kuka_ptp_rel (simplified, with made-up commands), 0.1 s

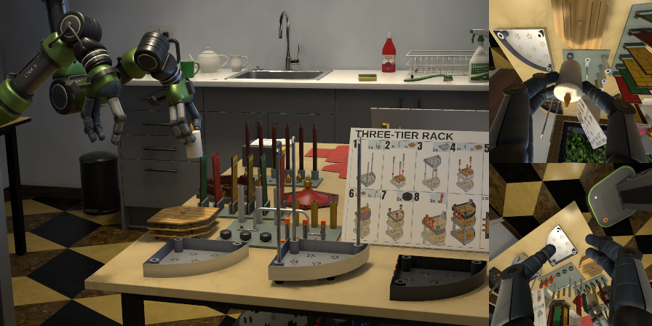R joints -13 -5 137 -25 -98 -151, 424 -190 321, 0 0 -100, -89 45 0, 45, tips 0 -31 145, 12 31 147, -12 31 147. L joints -23 3 115 -42 -108 -82, 507 118 263, 32 -10 -94, 11 99 -7, 31, tips 0 24 145, 12 -24 146, -12 -25 146. Torso joints 780. Base. Camera 1201 -1703 639, -29 93 -22, 96 29 -2

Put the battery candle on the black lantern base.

R: GRIP(45.1)
L: GRIP(16.6)
SET_base({forward -0.5, left 30.7, turn_left -0.06})
